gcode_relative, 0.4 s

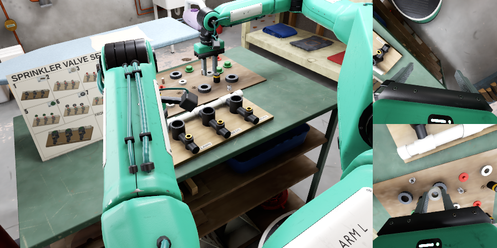R 587 -357 108, 1 0 -100, 71 71 1, 34. L 500 286 240, 0 0 -100, 0 100 0, 110. Base. Camera 255 620 629, 34 -72 -61, -93 -37 -8

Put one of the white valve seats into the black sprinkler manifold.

T1 G91 G1 X-78.4 Y66.9 Z3.8 A0.0 B0.0 C0.0 S26.6
